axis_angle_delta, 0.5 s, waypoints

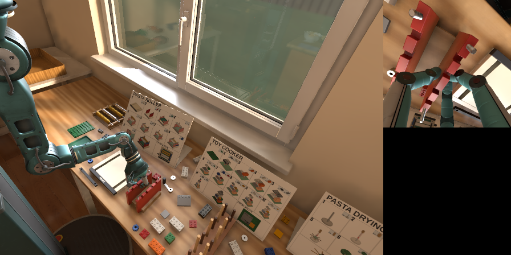R 336 -82 84, 0 0 -100, -27 96 0, 5, tips 0 -19 153, 6 3 152, -6 4 149. Base. Camera 105 -622 918, 53 55 -64, 77 -63 10

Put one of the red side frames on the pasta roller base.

position: 0.1 0.1 3.2; rotation: 0.14 -0.92 0.37 0.1; gripper: 0.7; thumb: 0.0 2.3 -1.3; index: -2.2 -1.4 -1.8; middle: 1.6 -1.0 -1.2
base: 0.0 0.0 0.0
